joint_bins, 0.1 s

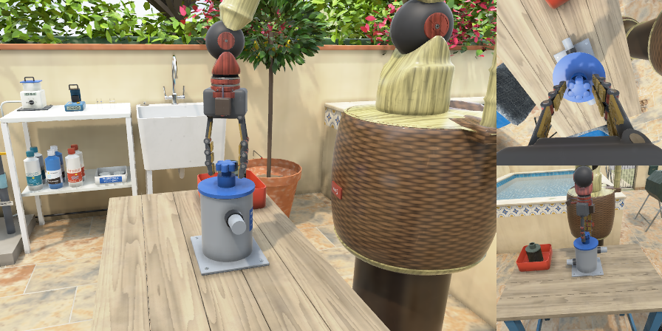R joints 1 7 43 105 0 24 -78, 469 -10 1020, 0 0 -100, -97 24 0, 58. Torso joints 398. Camera 549 844 1291, -14 -94 -30, -99 15 0

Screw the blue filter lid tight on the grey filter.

128 128 128 128 128 129 87 112 128
